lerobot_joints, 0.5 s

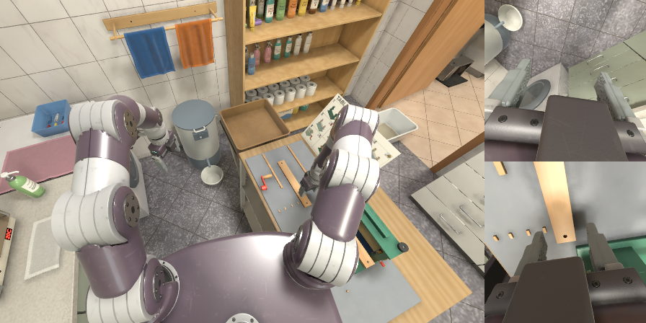R joints 33 62 19 94 0 5 -45, 364 -387 945, 0 0 -100, 21 -98 0, 58. L joints 0 38 27 73 0 42 -119, 529 189 1129, 1 0 -100, -88 48 -1, 94. Torso joints 946. Base. Camera 13 -14 1810, 55 -10 -83, -18 -98 0
{"right_j1.pos": 33.2, "right_j2.pos": 61.7, "right_j3.pos": 19.0, "right_j4.pos": 94.4, "right_j5.pos": 0.2, "right_j6.pos": 4.6, "right_j7.pos": -45.5, "right_grip.pos": 62, "left_j1.pos": 0.0, "left_j2.pos": 38.2, "left_j3.pos": 26.5, "left_j4.pos": 73.0, "left_j5.pos": -0.2, "left_j6.pos": 41.7, "left_j7.pos": -118.7, "left_grip.pos": 100, "t1.pos": 946.1, "forward.pos": 0.0, "left.pos": 0.0, "turn_left.pos": 0.0}

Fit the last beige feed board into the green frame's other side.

{"right_j1.pos": 31.1, "right_j2.pos": 71.6, "right_j3.pos": 18.6, "right_j4.pos": 85.4, "right_j5.pos": -0.1, "right_j6.pos": 4.2, "right_j7.pos": -43.6, "right_grip.pos": 62, "left_j1.pos": 0.0, "left_j2.pos": 38.1, "left_j3.pos": 26.6, "left_j4.pos": 73.1, "left_j5.pos": -0.2, "left_j6.pos": 41.7, "left_j7.pos": -118.7, "left_grip.pos": 100, "t1.pos": 946.1, "forward.pos": 0.0, "left.pos": 0.0, "turn_left.pos": 0.0}
